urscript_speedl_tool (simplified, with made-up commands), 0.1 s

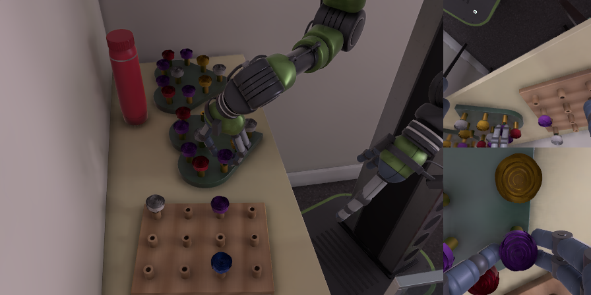R 6 672 641, 1 100 0, 90 0 -43, 27, tips 0 -23 144, 12 22 146, -12 21 146. L 249 578 473, -36 91 21, -51 0 -86, 126, tips 0 75 145, 12 -74 147, -12 -74 147. Base. Camera 744, 0 71 70, 100 0 0

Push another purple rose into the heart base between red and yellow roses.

right: speedl(in_tool([-0.002, -0.004, 0.015, 0.00, 0.00, 0.00]), a=5)
right: rq_move(230)
right: set_thumb([0.000, 0.000, 0.000])
right: set_index([0.000, 0.000, 0.000])
right: set_middle([0.000, 0.000, 0.000])
left: speedl(in_tool([0.000, 0.000, 0.000, 0.00, 0.00, 0.00]), a=5)
left: rq_move(0)
left: set_thumb([0.000, 0.000, 0.000])
left: set_index([0.000, 0.000, 0.000])
left: set_middle([0.000, 0.000, 0.000])
set_base([0.000, 0.000, 0.00])
